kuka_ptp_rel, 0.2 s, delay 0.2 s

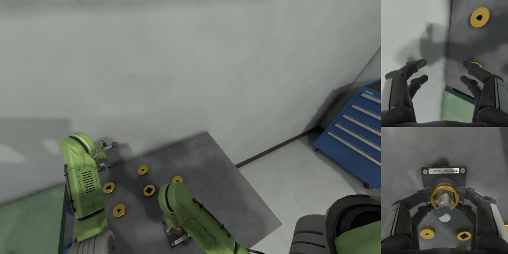R joints -41 -38 63 84 126 140 62, 310 -1 72, 0 0 -100, -26 97 0, 39, tips 19 -27 145, 18 28 145, -18 28 146, -18 -28 145. L joints 11 -1 47 80 140 118 146, 607 302 199, 49 10 -87, -82 -27 -50, 70, tips 18 43 147, 18 -43 146, -18 -43 146, -18 43 146. Torso joints 820. Base. Camera 114 -15 792, 71 -14 -69, -19 -98 0

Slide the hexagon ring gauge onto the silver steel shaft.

R: PTP_REL {A1 0.24, A2 0.26, A3 -0.67, A4 0.02, A5 0.53, A6 -0.74, A7 0.29}
R: GRIP(23.9)
R: SET_index({index_x 1.0, index_y -0.1, index_z 0.0})
R: SET_middle({middle_x 1.0, middle_y -0.1, middle_z -0.1})
R: SET_ring({ring_x 1.0, ring_y -0.1, ring_z -0.1})
L: GRIP(70.6)
